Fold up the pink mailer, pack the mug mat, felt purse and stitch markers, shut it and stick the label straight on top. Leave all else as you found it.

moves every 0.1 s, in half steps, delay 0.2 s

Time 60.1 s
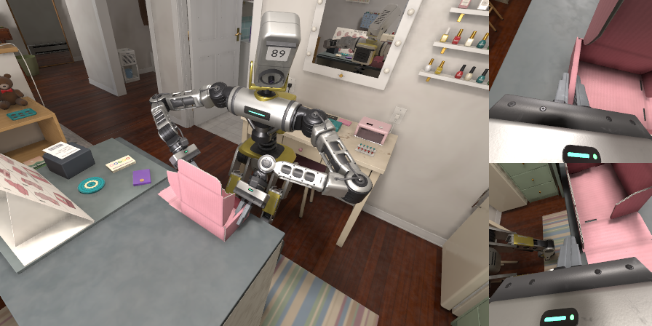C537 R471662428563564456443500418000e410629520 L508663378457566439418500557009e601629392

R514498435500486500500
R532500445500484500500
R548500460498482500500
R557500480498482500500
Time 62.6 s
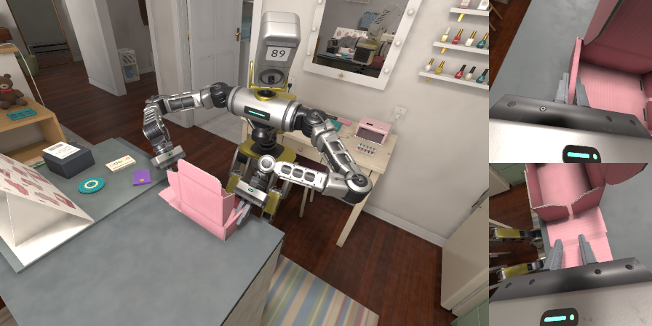C537 R455660421549578462439500421040e409626511 L508663377457566439418499557009e601629392

R466532549506498504530 L502484498504500508500
R495552514500500498500 L502482498506500510500
R523542485496500494500 L500488498
R545514468494500490500 L500496498
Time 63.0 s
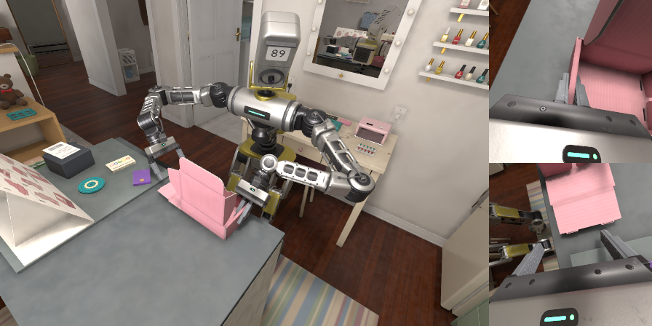C537 R443663437545584468440502420110e409620526 L508661377455567441418495557009e603628393

R560494460489502482500 L498508502498500496500
R566486453485508479500 L498516502494500492500
R562476452487520486500 L496518502494500492500
R552468454490532500500 L498516502496502492500
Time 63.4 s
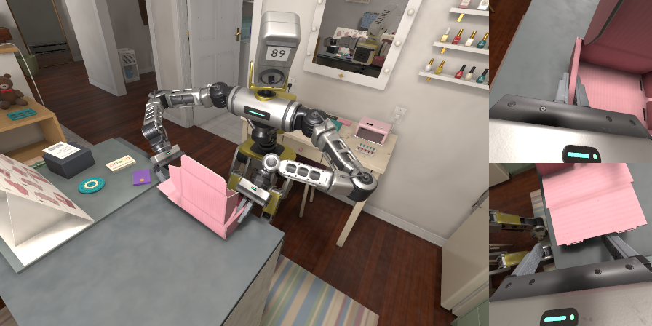C537 R452668431551578464440503420110e409625522 L508660377454567442418493557009e604627393

R542472456487538519500e497486466 L500510502
R532480459483540533500e498486450 L500504502498500498500
R530478457489534538500e505490414
R532474455500526544500
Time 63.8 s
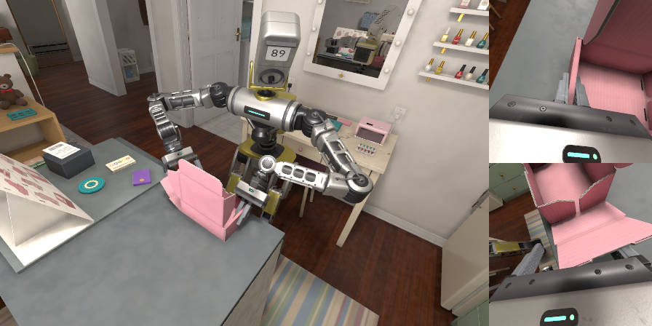C537 R463662422542574447425495434110e409625516 L508663377457567439418499557009e601629392

R530474455516514547500 L498504500
R528484459530506549500 L498504500502500500500
R525494463540496544500
R521500469545486536500
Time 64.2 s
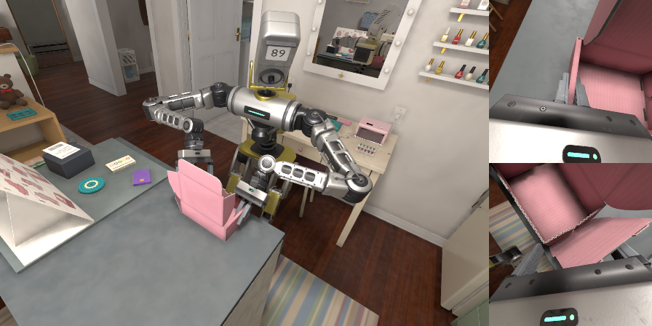C537 R470657413507581442419471449110e413622492 L508663377458566438418500557009e601629392

R521504473541480524500
R529508473531476513500
R529516475524474499500
R521522479524480489500
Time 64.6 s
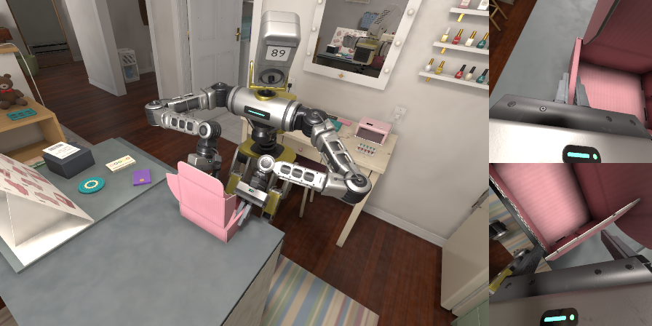C537 R474656406486594468432467435110e425614467 L509663376460567437416501554009e600629392

R512520488520488487500
hold
R500506498504496496500
R498506500502498496500
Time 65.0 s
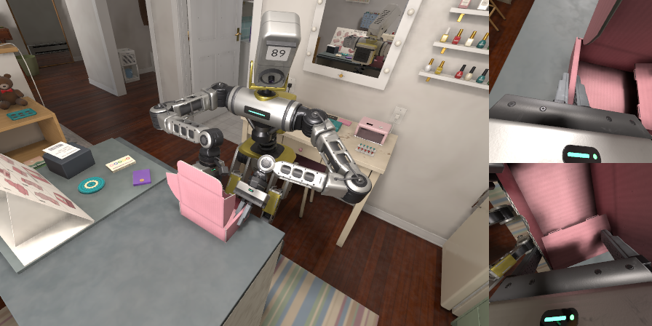C537 R479659402492598482441480422110e432614461 L508663377459566438417500555009e600629392

hold
R500516500508498494500
R500532496520496489500
R496544500528496493500
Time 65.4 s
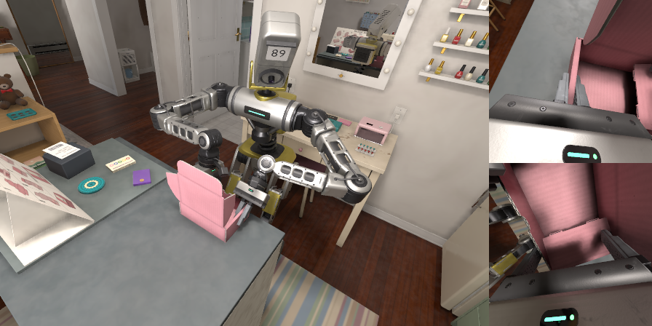C537 R479659402493598482442482421110e431614461 L508663377458566438417500555009e600629392

R488546506528500503500
R476536513522504509500
R465522519514506511500
R461512524510508510500
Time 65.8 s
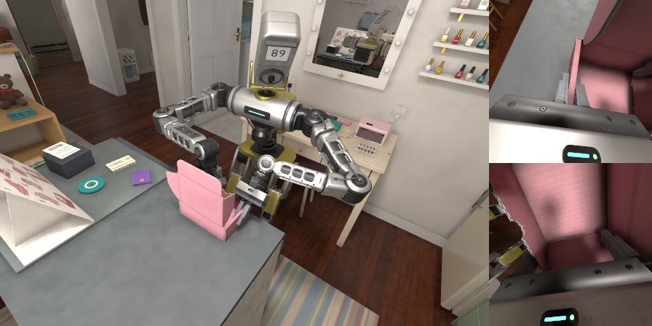C537 R479665402496600498443496418110e435617458 L508663377458566438417500556009e600629392

R459508524506512506500
R453508524504516506500
R447508526506518506500
R447514524510518506500
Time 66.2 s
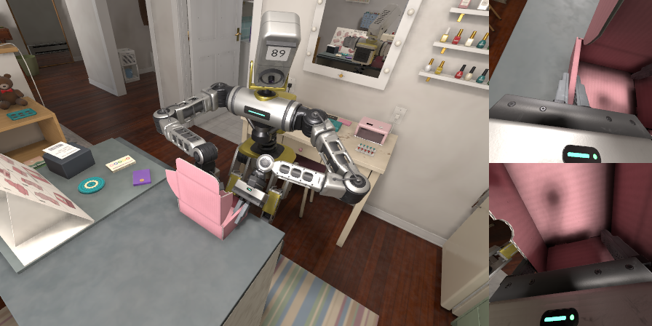C537 R476667405493600504442499419110e434617459 L506663379456566439418499558009e599629392

R455524520512516504500
R466530513512514502500 L520504489
R464538513516514501500
R462540513516514501500
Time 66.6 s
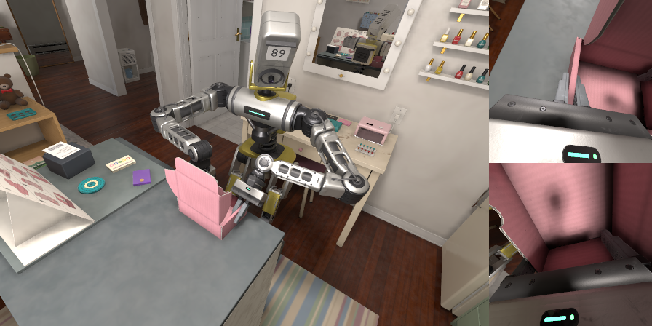C537 R472667408494600504439500421110e431617462 L505663379456567439419499558009e598629392

R462538513
hold
hold
R472524505510512506500
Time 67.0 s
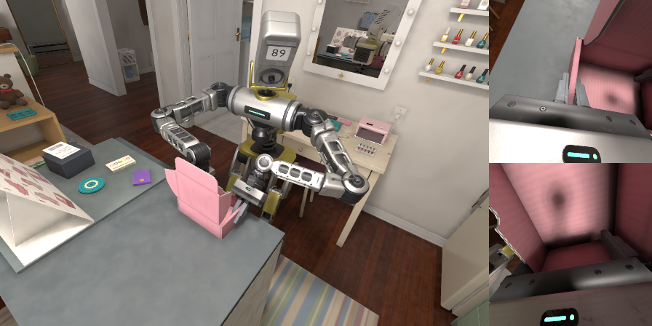C537 R472669408496600506440503420110e431618462 L505663379456567440419499558009e598629392

R480518499508508508500
R490512492506504506500
R500506490504502506500
R508502488500500504500
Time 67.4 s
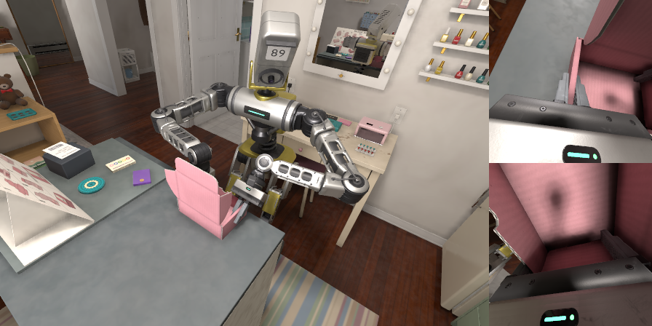C537 R472669407494600506441501419109e432618461 L506663379457566439418499557009e599629392

R515492485498498500500
R516462493496500494500
R512430504494502488500
R507416516494502488500
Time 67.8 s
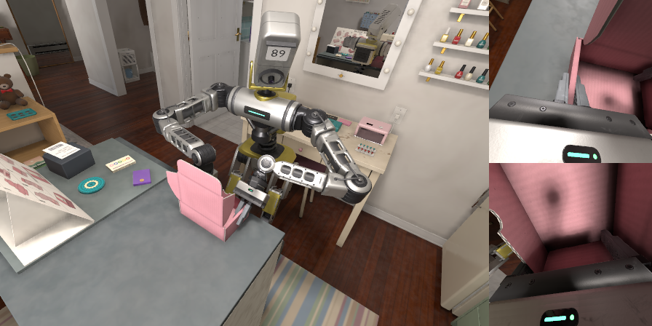C537 R475668405493600504444499417110e434617459 L508663377458566439417499556009e600629392

R505422524498500492500e479454515
R500456540500500496500e473462525
R492492552e467486533
R491516538e477504525
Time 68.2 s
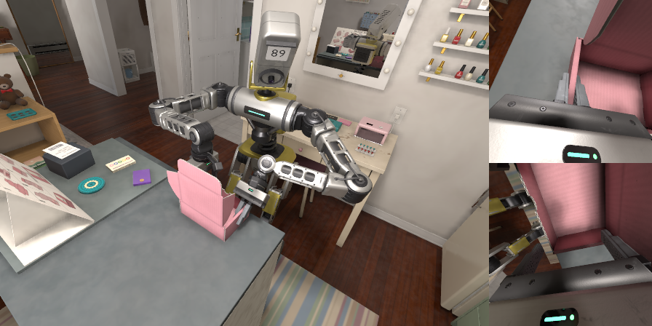C537 R477651408500600500443499418110e431610462 L508663378457566439418500557009e601629392

R497524514
R500524502
R500524500
R500524500
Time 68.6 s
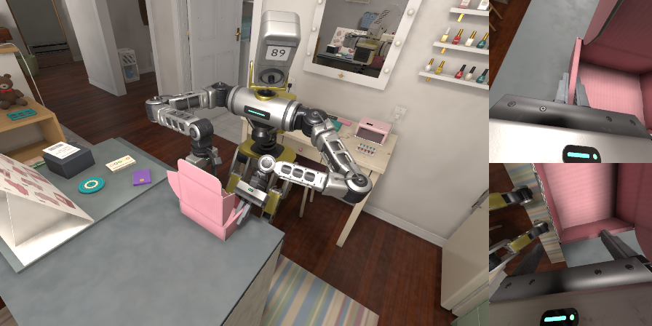C537 R476654415500600499443499418110e426609466 L508663378457566439418500557009e601629392

R498518502
R498492502
R498466502
R500462498
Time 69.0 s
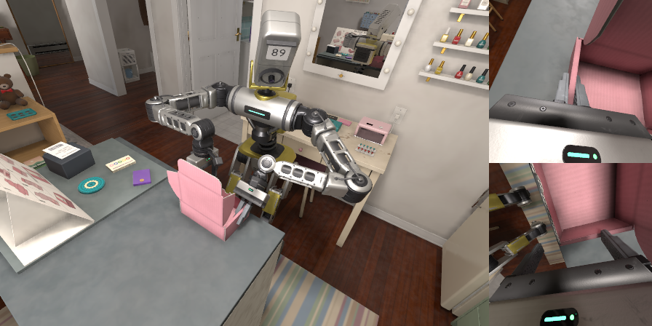C537 R476654415499600497443497418110e426609467 L508663378457566439418500557009e601629392

R500480500
hold
hold
R500500498
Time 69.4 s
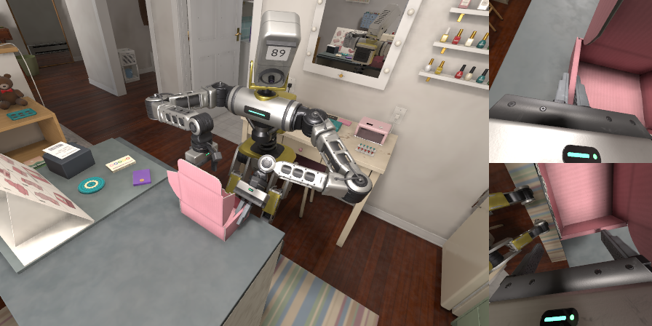C537 R476649415500600500443500418110e426607466 L508663378457566439418500557009e601629392

hold
R494498498498500498460
R458492492487502482460
R417484483477502467460
R395478478470504459476
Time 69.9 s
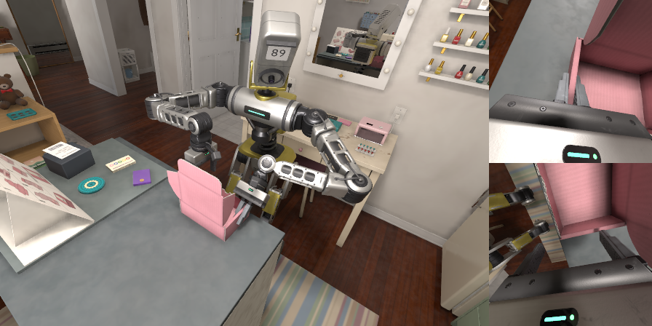C537 R475648415502600499443500418089e426607467 L508663378457566439418499557009e601629392

R395474476468504459500
R401478468468506457500
R408482456466510457500
R425490433464516457500
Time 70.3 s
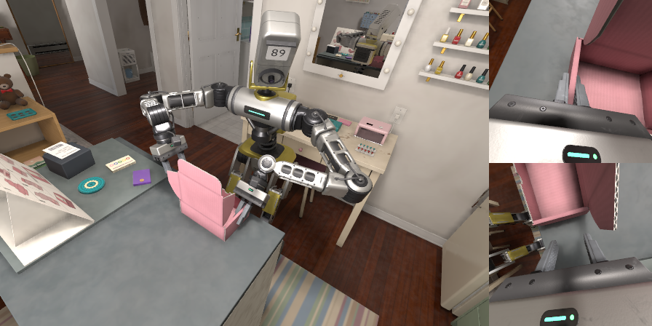C537 R453643410530592477440499420050e414612486 L508663378457566439418500557009e601629392

R447496418462520457500
R489506420467512463500
R532512441473502471500
R557510486481490477500
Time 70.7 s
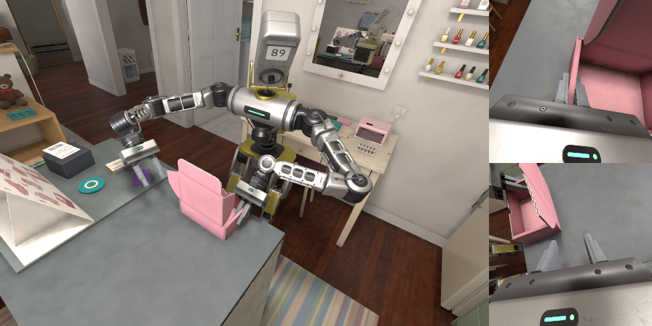C537 R439641396552569450431500427050e412621493 L508663378457566439418500557009e601629392

R565504530483482481500
R572496539483478479500
R581492523481478475500
R584486495481486475500
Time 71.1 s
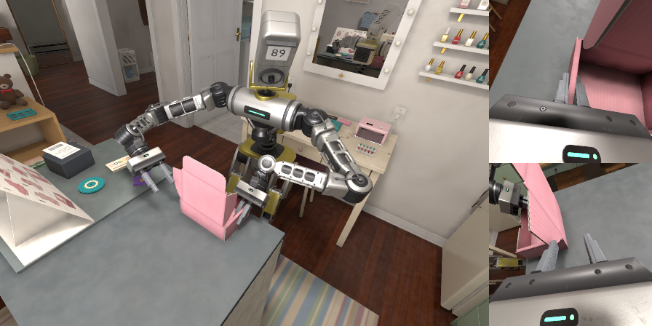C537 R450643395567551446438500422050e414630494 L508663378457566439418500557009e601629392

R577482473483496477500
R556484454487502480500
R534490447491504484500
R515496461
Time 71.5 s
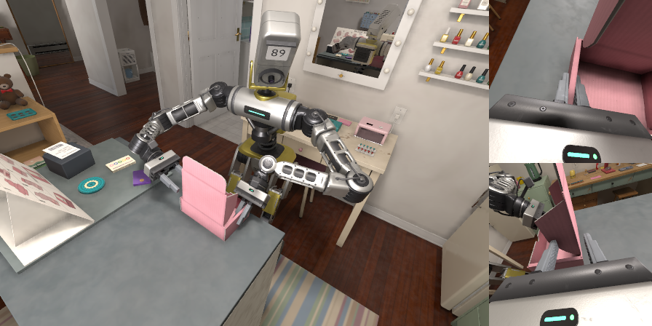C537 R466640393578532447444499417050e417638493 L508663378456566439418498557009e602629393

hold
hold
hold
hold
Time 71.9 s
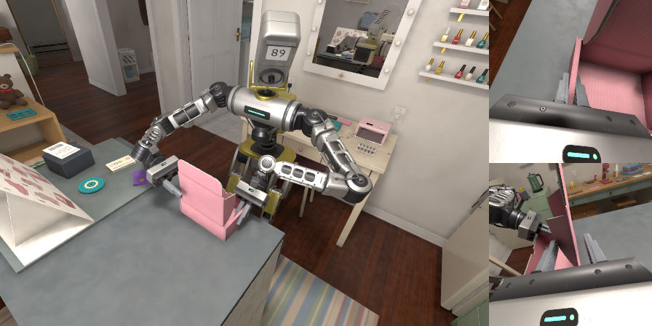C537 R469639387579526445443500418050e421640487 L508663378457566439417499556009e601629392

R500502500500500500460
R500502500500500500460
R500500498500500500469
hold
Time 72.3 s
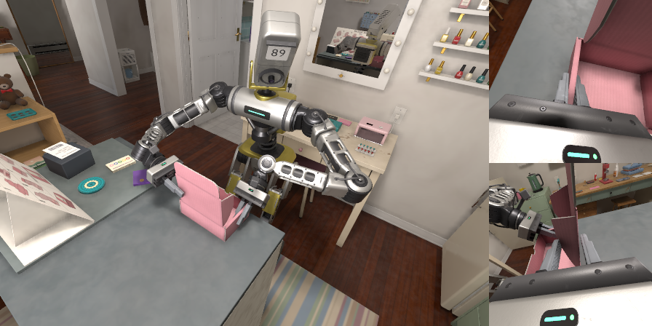C537 R469639387579526445443500418023e421640487 L508663378457566438418499557009e601629392

hold
hold
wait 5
R500502498500502500540
R500502498500502500540
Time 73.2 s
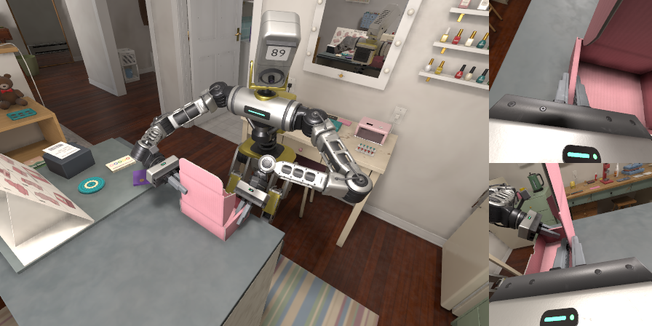C537 R469639387579526445443500418007e421640487 L508663378457566439418500557009e601629392

R500502498500502500538
hold
R500500502
R495500514
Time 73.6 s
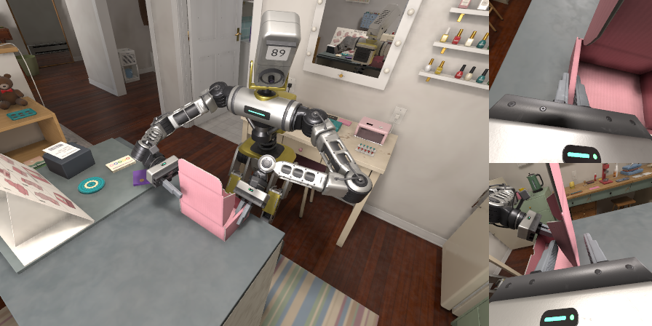C537 R469639387579526444443500418050e421640487 L508663378457566438418500557009e601629392

R487500531502500502500
R472496551506500508500
R467490569511500516500 L498504498
R489480584521500529500 L492504488
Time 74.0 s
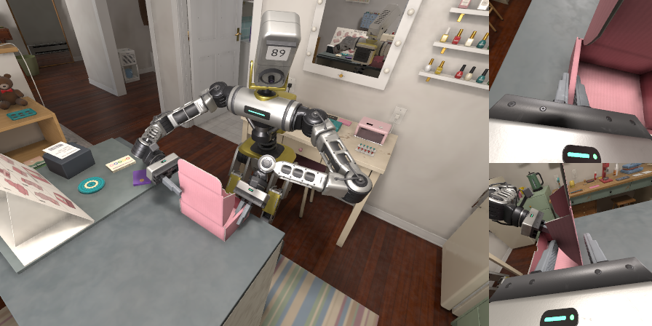C537 R467639391579528445442500418050e419640491 L508663378457566439418500557009e601629392

R517474587527498537500 L485504479
R518482555519500525500 L483504473
R507496520506500510500 L483504473
L487504480
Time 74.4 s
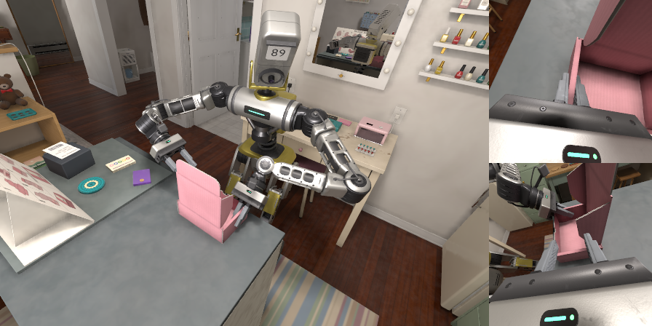C537 R466634409570551450443500418050e412630502 L506663375457566439418500557009e600629392

hold
R500500498
Re498492500
hold
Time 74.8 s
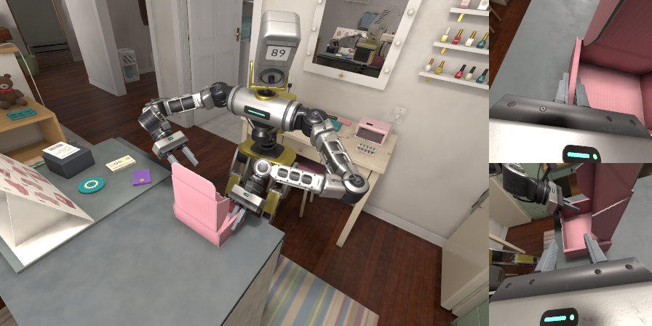C537 R466634410569553451442500418050e411628503 L504663372457566439418500557009e598629391

hold
L500500500500500500500
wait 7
R500500500502500500540 L500500500500500500531
R500500500502500500540
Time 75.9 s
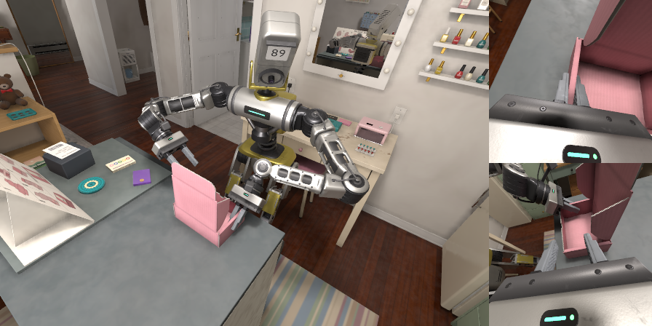C537 R466634409569553451443500418050e411627503 L504663372457566439418500557009e598629391

R500500500500500500540
R500500500498500500523
hold
hold
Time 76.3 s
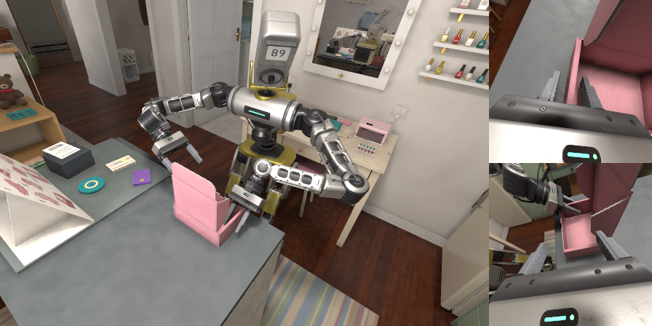C537 R466634409569553451443500418105e411627503 L504663372457566439418500557040e598629391

hold
R477504521503488522500 L502482502
R440508552504472556500 L504452506502500498500
R406508560501460574500 L508432510502504498500
R390512546501456570500 L514428509500508500500
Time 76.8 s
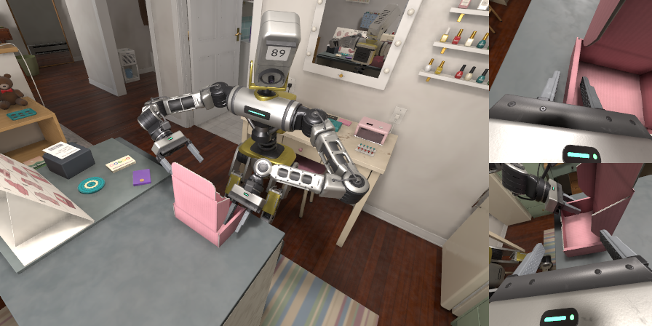C537 R465635411568557454445497416106e410625503 L504662372457566439418499557040e598628391

R377514523502456560500 L530444503500520498500
R370514503502456550500 L548464496502538496500
R366516491502454544500 L564478492504550496500
R363516487502454542500 L570482493504554498500
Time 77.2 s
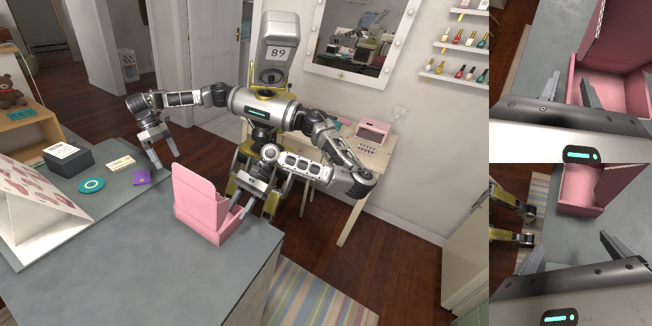C537 R442637421543586471480478405106e409617503 L507648374453567442422500563040e603621391

R359516487502454544500 L552486494502542500500
R359514485502456544500 L522492497
R359516483502456542500
R359516481502454542500
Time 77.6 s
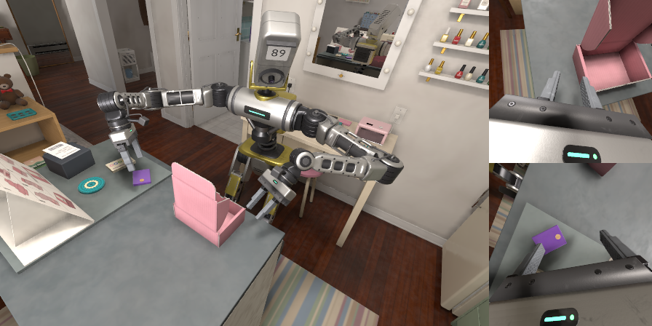C537 R413640419522596483519479404106e410612495 L520644372438569463449500586040e625615403

R361512481502456542500
R365510481500456542500
R397508486499466532500
R446504492501484518500
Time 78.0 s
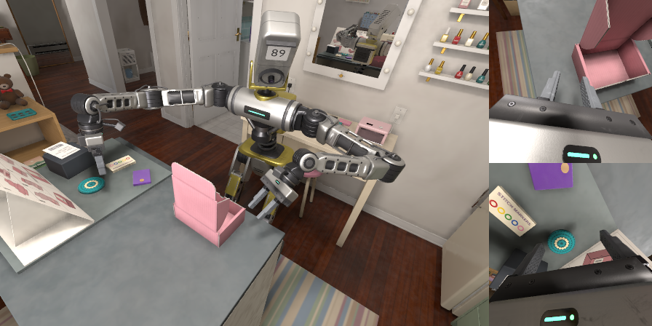C537 R383642415498599487554491416106e414607486 L521643372437569464450500587040e626614403

R482502497500496508500
hold
hold
hold
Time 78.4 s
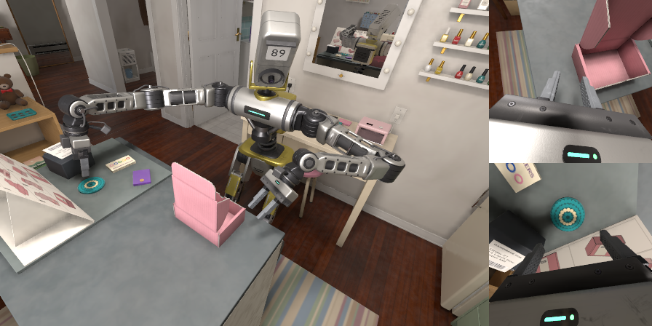C537 R370643414485598487567500426106e417604480 L521643372438569464450500587040e626614403

hold
hold
hold
L502500502
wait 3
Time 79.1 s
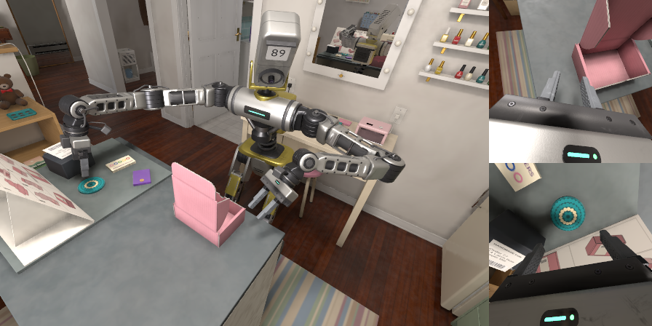C537 R369644414485598486567500425106e417604480 L521643372438569464450500587040e626614403

R502536502
R504574504502500498500
R504592506504500496500
R504584506
